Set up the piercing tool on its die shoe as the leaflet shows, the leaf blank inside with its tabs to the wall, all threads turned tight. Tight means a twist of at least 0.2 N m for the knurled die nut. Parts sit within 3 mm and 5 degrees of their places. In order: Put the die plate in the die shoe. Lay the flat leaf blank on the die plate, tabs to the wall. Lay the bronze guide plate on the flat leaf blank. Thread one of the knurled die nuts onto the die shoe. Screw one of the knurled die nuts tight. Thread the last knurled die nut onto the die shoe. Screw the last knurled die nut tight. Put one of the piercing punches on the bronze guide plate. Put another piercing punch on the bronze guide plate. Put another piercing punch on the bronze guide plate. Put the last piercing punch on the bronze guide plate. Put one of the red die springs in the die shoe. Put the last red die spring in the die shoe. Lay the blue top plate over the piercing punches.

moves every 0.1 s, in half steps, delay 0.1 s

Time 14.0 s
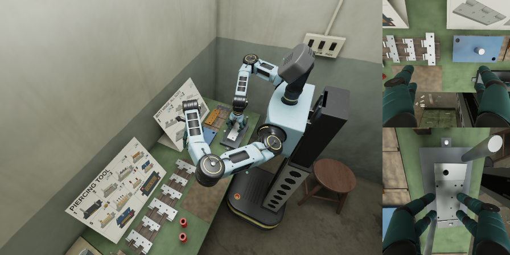C548 R549728448501600500587499451038t519472631i519527631m481527631r481473631e576659518 L484694404500600500549500587111t519566631i519434631m481434631r481566631e502646330

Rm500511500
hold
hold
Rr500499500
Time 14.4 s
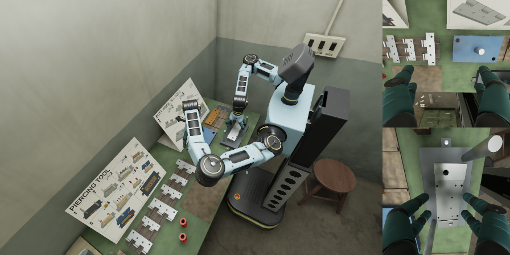C548 R549728448501600500587499451061t519461631i519538631m481538631r481462631e576659518 L484694404500600500549500587111t519566631i519434631m481434631r481566631e502646330

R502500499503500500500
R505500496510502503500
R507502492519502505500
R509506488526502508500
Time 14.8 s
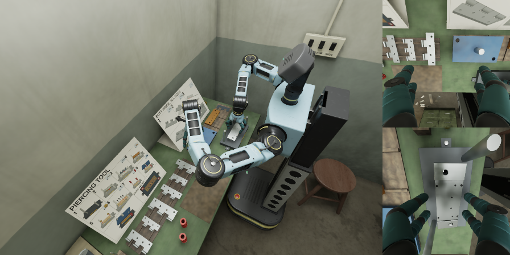C548 R550728447500600502587501450063t519461631i519539631m481539631r481461631e576659517 L484694404500600500549500587111t519566631i519434631m481434631r481566631e502646330

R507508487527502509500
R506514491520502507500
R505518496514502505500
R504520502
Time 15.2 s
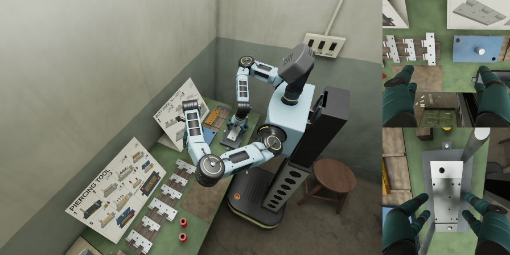C548 R550730446496599516586512450063t519460631i519539631m481539631r481461631e568657510 L484694403500600500549500587111t519566631i519434631m481434631r481566631e502646330

R504516505
R502510503
R501504502
hold
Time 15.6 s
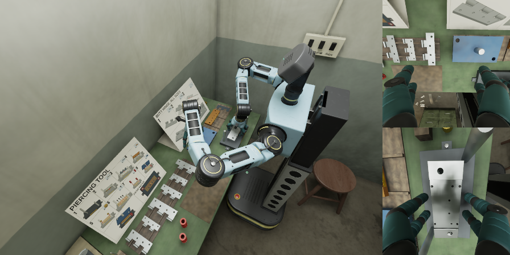C548 R550732446495598518586513450063t519460631i519539631m481539631r481461631e567658509 L484694404500600500549500587111t519566631i519434631m481434631r481566631e502646330

hold
Rt500508500i500492500m500492500r500508500
Rt500505500
Rt500501500i500499500m500499500r500501500
Rt500505500i500495500m500495500r500505500
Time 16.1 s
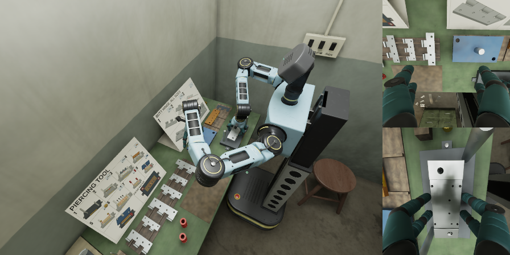C548 R550733446495598518586513450052t519466631i519534631m481534631r481466631e567658509 L484694404500600500549500587111t519566631i519434631m481434631r481566631e502646330

Ri500495500m500495500r500505500
Rt500505500i500495500m500495500r500505500
Rt500505499i500492499m500492499r500508498
Rt500518495i500473492m500473492r500527492
Rt500530490i500457481m500457481r500543481
Rt500533487i500452475m500452475r500548475
R503498500499500498500r500547476
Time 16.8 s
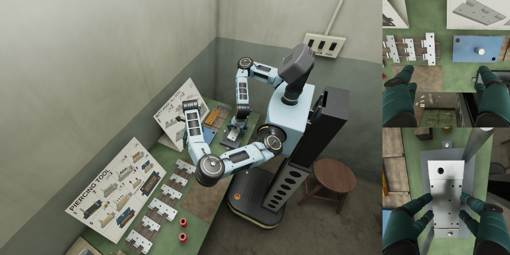C548 R550733446495598518586513450045t519470630i519531631m481531631r481469631e567658509 L484694404500600500549500587111t519566631i519434631m481434631r481566631e502646330

R501494502494500499500t500530488i500454477m500454477r500545477
R502490503490498497500t500530489i500455478m500455478r500544478
R501484504486498498500t500529489
R501480504483498498500
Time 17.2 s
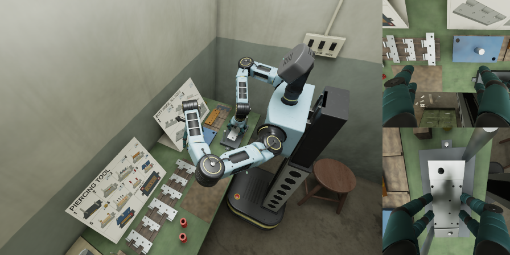C548 R550732447497599515586510450045t519470630i519531631m481531631r481470631e568659510 L484694404500600500549500587111t519566631i519434631m481434631r481566631e502646330

R499478506482498496500t500528490i500456479r500543480
R501480504482498496500
R501476504484498495500
R501478504488498497500
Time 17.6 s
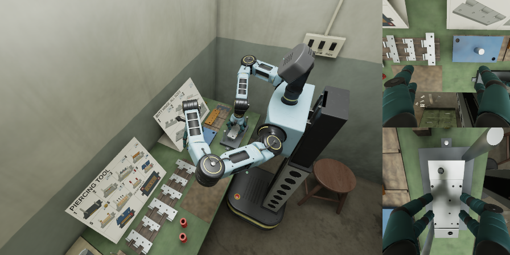C548 R550730447499600505587504450045t519470630i519531631m481531631r481470631e573659515 L484694404500600500549500587111t519566631i519434631m481434631r481566631e502646330

R501482502492498499500
hold
hold
hold
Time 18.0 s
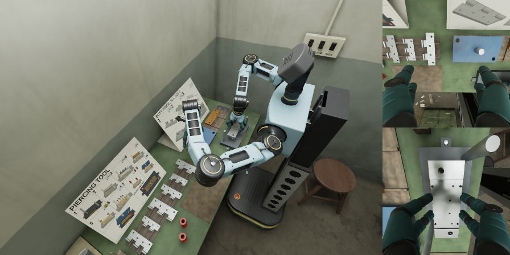C548 R550728447500600500587500451045t519470630i519531631m481531631r481470631e576659518 L484694404500600500549500587111t519566631i519434631m481434631r481566631e502646330

hold
hold
R503496500
R503498500
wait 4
R502496499502500499500
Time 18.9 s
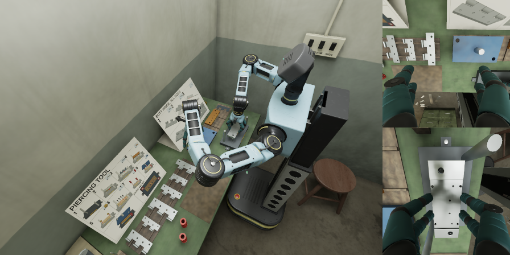C548 R550728447500600500587500451045t519470630i519531631m481531631r481470631e576659518 L484694404500600500549500587111t519566631i519434631m481434631r481566631e502646330

R502500499
R502506499
R503510500
R503514500
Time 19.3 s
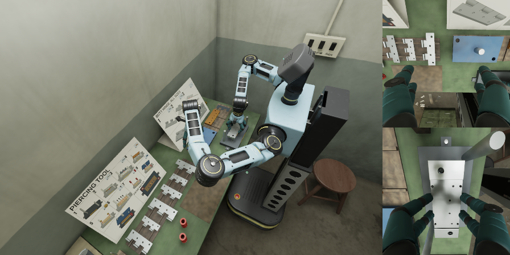C548 R550729447500600501587500451045t519470630i519531631m481531631r481470631e576659517 L484694404500600500549500587111t519566631i519434631m481434631r481566631e502646330

R503518500
R503522500
R503528500
R503532500
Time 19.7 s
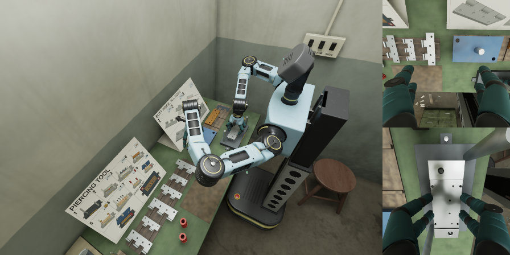C548 R550733447500600500587500451045t519470630i519531631m481531631r481470631e575661517 L484694404500600500549500587111t519566631i519434631m481434631r481566631e502646330

R503528500
R503522500
hold
hold
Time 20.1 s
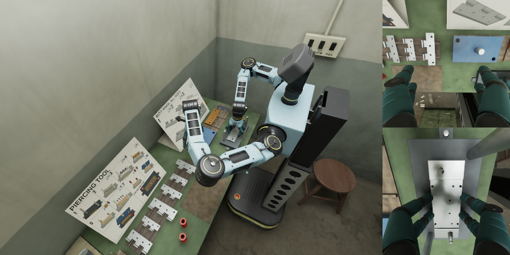C548 R550739447501600500587500451045t519470630i519531631m481531631r481470631e575664516 L484694404500600500549500587111t519566631i519434631m481434631r481566631e502646330

hold
R503496500
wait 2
R503500500500500500500t500515497i500475493m500475493r500524493
Rt500501500i500501500m500501500r500501500
Rt500498500i500502500m500502500r500498500
Rt500496500i500504500m500504500r500496500
Rt500494500i500505500m500505500r500494500
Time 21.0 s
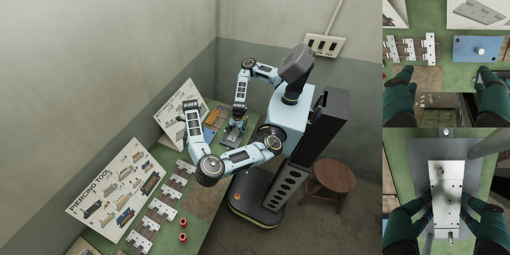C548 R550739447500600500587500451049t519468630i519533631m481533631r481468631e575665516 L484694404500600500549500587111t519566631i519434631m481434631r481566631e502646330

Rt500494500i500505500m500506500r500493500
Ri500503500m500503500
Rt500499501r500495500
R502492499
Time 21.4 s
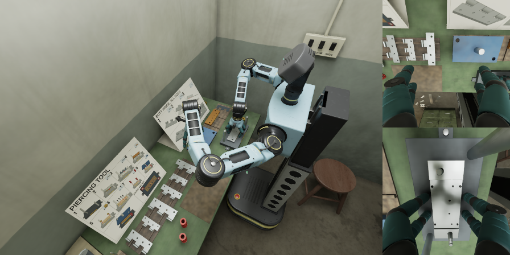C548 R550739447500600500587500451060t519462630i519538631m481538631r481462631e575665516 L484694404500600500549500587111t519566631i519434631m481434631r481566631e502646330

R502482499
R502464506500496500500r500501500
R501444517500490500500r500502500e515464513
R494438542500472500500
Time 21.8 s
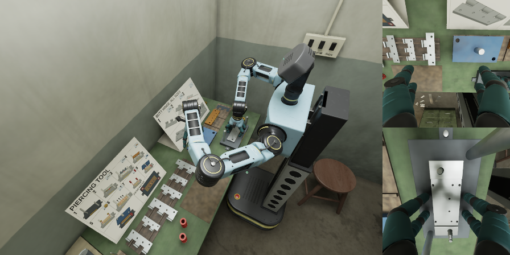C548 R550737448500600500588500452060t519462631i519538631m481538631r481460631e575663517 L484694404500600500549500587111t519566631i519434631m481434631r481566631e502646330

R488444577500450500500
R484460608500428500500r500501500
R484476628500416500500
R482488637500410500500
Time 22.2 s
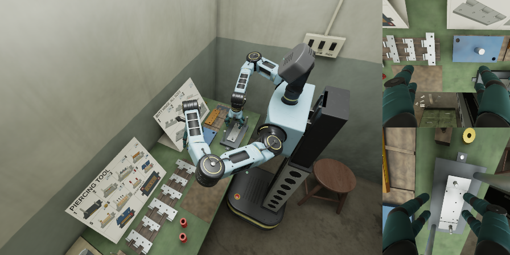C548 R548728458500600500596500474060t519462631i519538631m481538631r481461631e584657523 L484694404500600500549500587111t519566631i519434631m481434631r481566631e502646330

R480494639500408500500
R478496640502406499500
R481496640502406499500
R480498641503406500500
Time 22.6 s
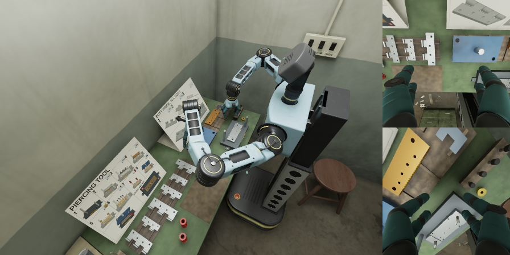C548 R544726480501600499597500526060t519462631i519538631m481538631r481461631e601656530 L484694404500600500549500587111t519566631i519434631m481434631r481566631e502646330

R480502641501406502500
R481514630501412502500
R485530615501424502500
R488540587501444502500e506508501 Le500498503
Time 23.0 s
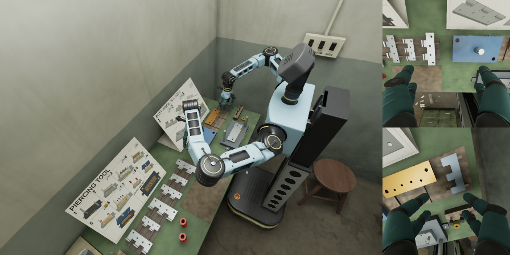C548 R541726504501600499570500571060t519462631i519538631m481538631r481461631e610657532 L484694404500600500549500587111t519566631i519434631m481434631r481566631e502646330

R494542552503464500500
R497532525
R500520507
R501508502
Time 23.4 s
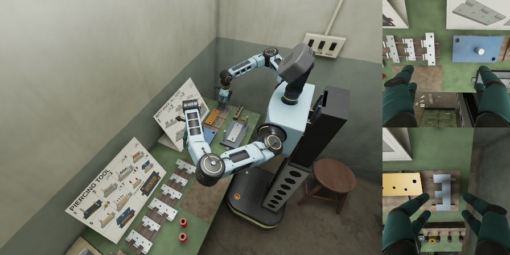C548 R539733515501600500550500587060t519462631i519538631m481538631r481461631e611658532 L484694404500600500549500587111t519566631i519434631m481434631r481566631e502646330

hold
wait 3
R500498497
hold
R499498498
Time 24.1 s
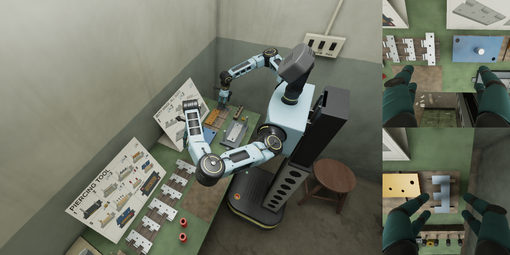C548 R539734515501600500549499587060t519462631i519538631m481538631r481461631e611659532 L484694404500600500549500587111t519566631i519434631m481434631r481566631e502646330

hold
hold
R502498499
hold
hold
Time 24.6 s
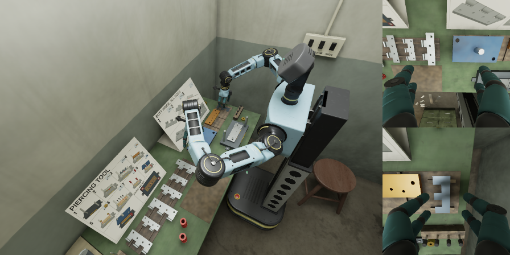C548 R539734515501600500549499587060t519462631i519538631m481538631r481461631e610659532 L484694404500600500549500587111t519566631i519434631m481434631r481566631e502646330

Rt500495501i500504501m500504501r500496501
Rt500486502i500513502m500513502r500487502
Rt500478501i500522501m500522501r500478501
Rt500479499i500524499m500524499r500477499
Rt500484498i500518498r500483498
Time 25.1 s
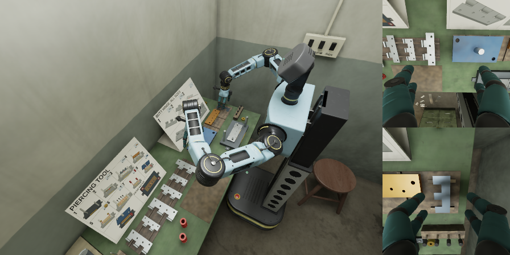C548 R539734515501600500549499587083t519450633i519548633m481548633r481451633e610659532 L484694404500600500549500587111t519566631i519434631m481434631r481566631e502646330

Rt500492498
Rm500504499
hold
Rt500506500i500494500m500494500r500506500
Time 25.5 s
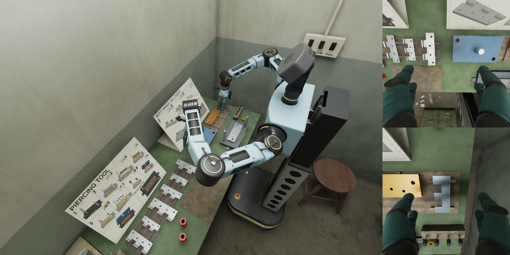C548 R539734515501600500549499587112t519434631i519566631m481565631r481435631e610659532 L484694404500600500549500587111t519566631i519434631m481434631r481566631e502646330

R502500499t500512500i500488500m500488500r500512500
R502502499t500512500i500488500r500512500
R502504499t500511500i500489500m500489500r500511500
R502506499t500511500i500489500m500489500r500511500
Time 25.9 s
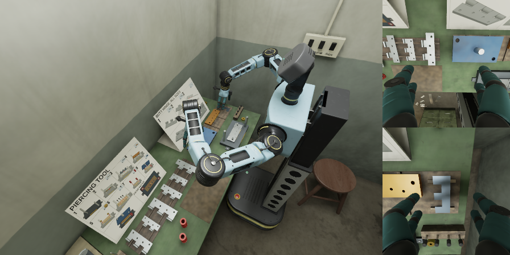C548 R539734515501600500549499587093t519446631i519555631m481555631r481446631e610659532 L484694404500600500549500587111t519566631i519434631m481434631r481566631e502646330

R502506499t500511495i500489497m500489497r500511496
R502506499t500511490i500489492m500489492r500511491
R502506499t500516483i500487486m500487486r500514485
R502506499t500514484i500485483m500485483r500515483
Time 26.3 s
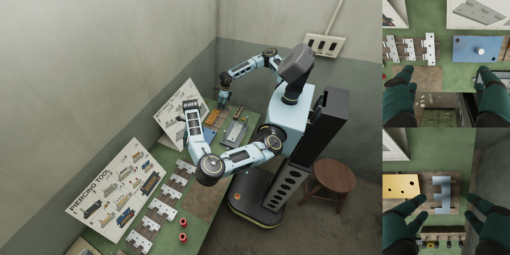C548 R539735515501600500549499587066t519460625i519542627m481542627r481459627e610659532 L484694404500600500549500587111t519566631i519434631m481434631r481566631e502646330

R502506499498500501500t500511488i500487486m500487486r500513487
R502506499t500508493i500490489m500490489r500510490
R502508499t500503498i500493494m500493494r500503497
Rt500503498i500498497m500498497r500502497
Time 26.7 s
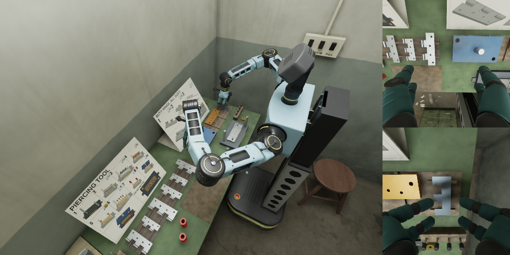C548 R539736515500600500549500587036t519475610i519527611m481527611r481474611e610660532 L484694404500600500549500587111t519566631i519434631m481434631r481566631e502646330

R502506499t500499500i500499500m500500499r500500499
R500506500t500504497i500493497m500494497r500508496
R500506500t500501500i500498499m500498499r500502499
R502506499t500505497i500493496m500492496r500507496
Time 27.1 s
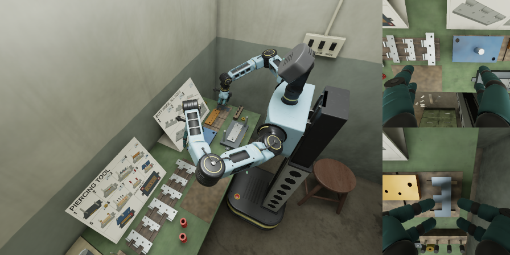C548 R539738515500600500549500587029t519477608i519522609m481523609r481477609e610660532 L484694404500600500549500587111t519566631i519434631m481434631r481566631e502646330

R502506499t500499501i500502501m500501501r500498501
R502508499i500502501m500502501r500498501
R502508499
R502506499
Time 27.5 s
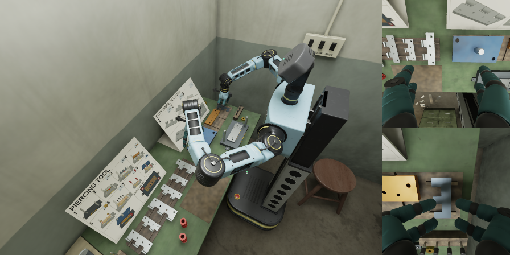C548 R538739515500600500549500587029t519477609i519522609m481522609r481477609e609660532 L484694404500600500549500587111t519566631i519434631m481434631r481566631e502646330

R502506499
R502506499
R502508499
R502510499
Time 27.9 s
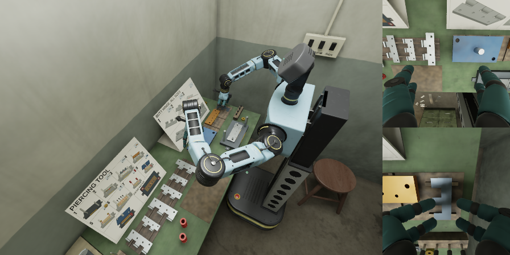C548 R538740515500600500549500587030t519477609i519523609m481523609r481477609e609661532 L484694404500600500549500587111t519566631i519434631m481434631r481566631e502646330

R502524499501500502500
R500536500
R502542499
R502538499
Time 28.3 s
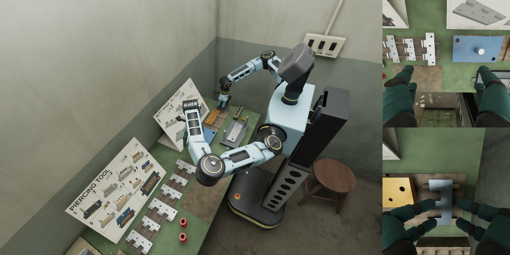C548 R538745515500600500549500587030t519477609i519523609m481523609r481477609e608662532 L484694404500600500549500587111t519566631i519434631m481434631r481566631e502646330

R502524499
hold
hold
hold
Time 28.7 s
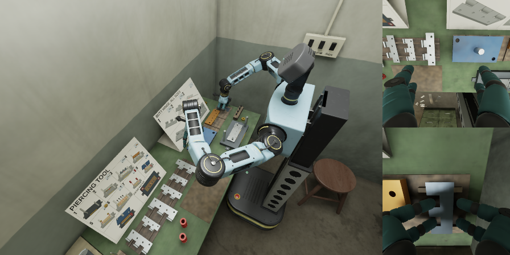C548 R538749515500600500549500587030t519477609i519523609m481523609r481477609e607664531 L484694404500600500549500587111t519566631i519434631m481434631r481566631e502646330

Rt500505500i500495500m500495500r500505500
hold
Rt500505500i500495500m500495500r500505500
Rt500505500i500495500m500495500r500505500
Rt500505500i500495500m500495500r500505500
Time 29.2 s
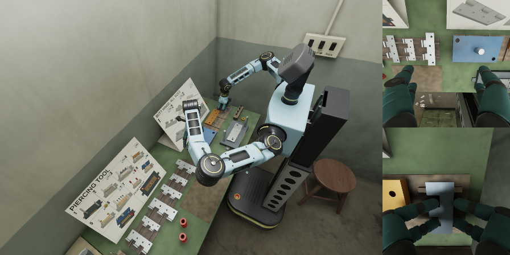C548 R538749515500600500549500587020t519482609i519518609m481519609r481481609e607664531 L484694404500600500549500587111t519566631i519434631m481434631r481566631e502646330

Rt500505500i500495500m500495500r500505500
Rt500505500i500495500m500495500r500505500
Rt500499500i500501500m500501500r500505500
Rt500501499i500498499m500499499r500501499
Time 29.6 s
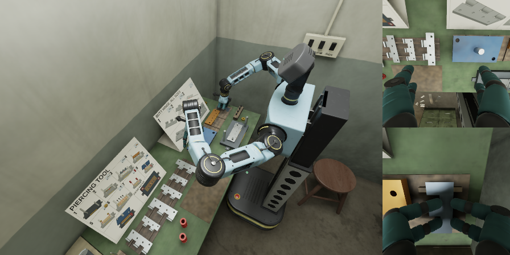C548 R538748515500600500549500587010t519487609i519514609m481514609r481487609e607664531 L485694404500600500549500587111t519566631i519434631m481434631r481566631e502646330

Rt500503498i500495497m500496497r500504497
hold
Rr500503498
Rm500496498
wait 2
R503494500
R502488499
R502478499
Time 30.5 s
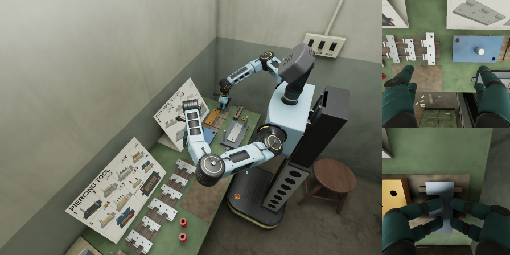C548 R538748515500600500549500587011t519487609i519514609m481514608r481487609e607664531 L484694404500600500549500587111t519566631i519434631m481434631r481566631e502646330

R503474498500502500500
R504474492500504500500
R505476486500508500500
R504478482500512500500
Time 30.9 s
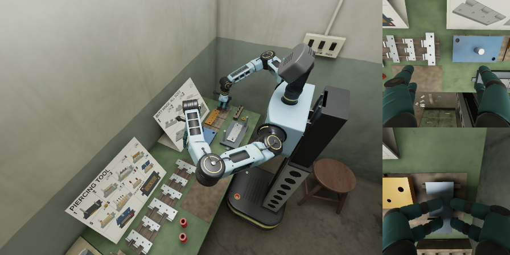C548 R539744514500600500550500587011t519487609i519514609m481514608r481487609e609663532 L485694404500600500549500587111t519566631i519434631m481434631r481566631e502646330

R506482478500514500500
R505484474500516500500
R507484470500520500500
R510480454499530498500
